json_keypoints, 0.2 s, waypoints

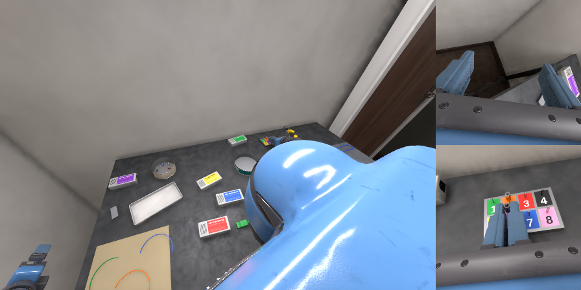R 365 -892 50, 78 -38 -50, -44 -90 0, 8. L 549 263 130, 81 8 -58, 40 -79 45, 94. Base. Head -46 41. Camera 88 -61 694, 52 -54 -66, -72 -69 0
{"right": {"points": [271.5, -847.0, 109.4, 371.4, -879.6, 49.9, 359.2, -904.8, 49.7]}, "left": {"points": [451.2, 253.4, 199.0, 571.6, 217.9, 155.5, 525.7, 308.5, 103.8]}, "base": [0.0, 0.0, 0.000], "head": [-0.808, 0.722]}

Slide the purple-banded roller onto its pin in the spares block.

{"right": {"points": [271.4, -847.0, 101.3, 369.6, -883.2, 41.8, 360.9, -901.3, 41.8]}, "left": {"points": [451.4, 253.0, 198.0, 571.9, 217.5, 154.6, 526.0, 308.1, 102.9]}, "base": [0.4, -0.2, 0.000], "head": [-0.791, 0.727]}
